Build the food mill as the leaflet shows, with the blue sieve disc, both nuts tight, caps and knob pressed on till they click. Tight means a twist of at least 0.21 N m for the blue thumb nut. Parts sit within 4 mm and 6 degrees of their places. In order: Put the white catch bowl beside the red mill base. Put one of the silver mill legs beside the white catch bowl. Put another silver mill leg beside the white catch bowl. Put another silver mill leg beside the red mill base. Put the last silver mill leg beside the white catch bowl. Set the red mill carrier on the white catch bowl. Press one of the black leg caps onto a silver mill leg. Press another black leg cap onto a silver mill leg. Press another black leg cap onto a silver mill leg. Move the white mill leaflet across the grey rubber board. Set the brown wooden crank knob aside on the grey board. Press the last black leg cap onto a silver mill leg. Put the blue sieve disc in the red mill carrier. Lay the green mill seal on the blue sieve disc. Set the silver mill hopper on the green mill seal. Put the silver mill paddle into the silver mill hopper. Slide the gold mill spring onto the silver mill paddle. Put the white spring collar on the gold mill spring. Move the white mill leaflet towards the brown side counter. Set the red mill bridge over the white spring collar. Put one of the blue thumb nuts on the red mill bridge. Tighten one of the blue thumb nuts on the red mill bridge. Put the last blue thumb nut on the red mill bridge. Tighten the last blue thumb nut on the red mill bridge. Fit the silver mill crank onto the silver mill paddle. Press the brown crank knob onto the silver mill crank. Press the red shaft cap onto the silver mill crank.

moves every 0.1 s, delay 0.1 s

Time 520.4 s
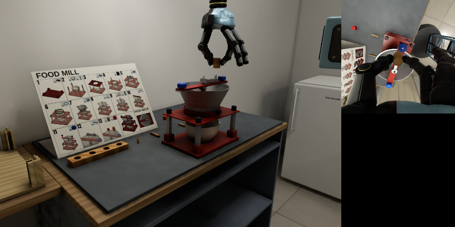C517 R543521485504600499586496449019t500477675i530595676m500520677r470594676e555361414

R496511487
R499511496
hold
hold
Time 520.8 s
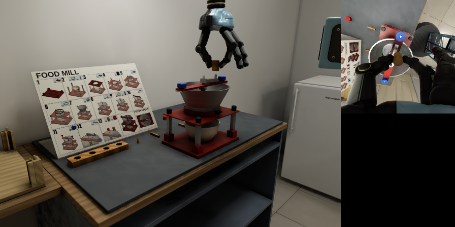C517 R542524480505600498587495451019t500477675i530595676m500520677r470594676e553362413

hold
R499500500
hold
hold
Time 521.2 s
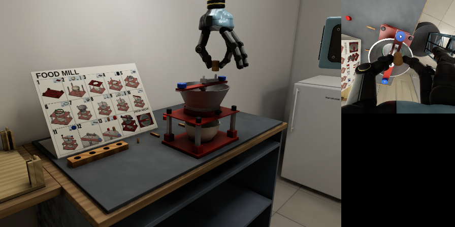C517 R542524480505600498587495451019t500477675i530595676m500520677r470594676e553362414

hold
hold
R501501501
R501501503
R501501505501500500500
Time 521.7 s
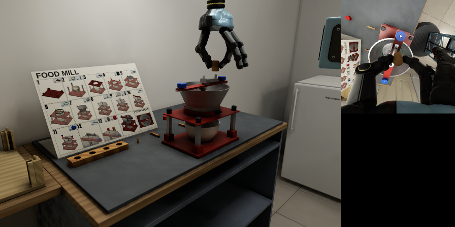C517 R542524480505600498587495451019t500477675i530595676m500520677r470594676e553363414

R502501506
R502502505501500500500
R502502505
R502502505501500500500
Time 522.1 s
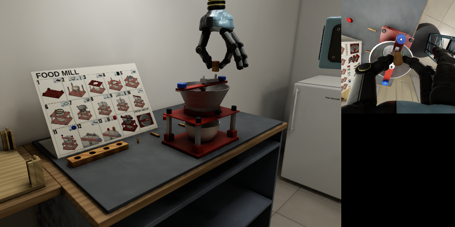C517 R542525482505600499587495451019t500477675i530595676m500520677r470594676e552363415

R502502504
R501502502
R500503501
R500505500
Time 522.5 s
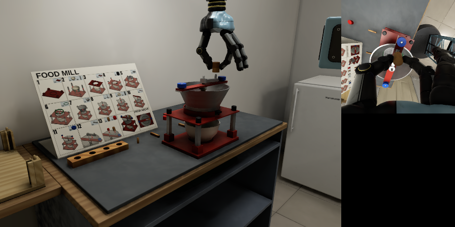C517 R543526483505600500587496451019t500477675i530595676m500520677r470594676e551364416

R500506500
R500506500
R500505500
R500505500
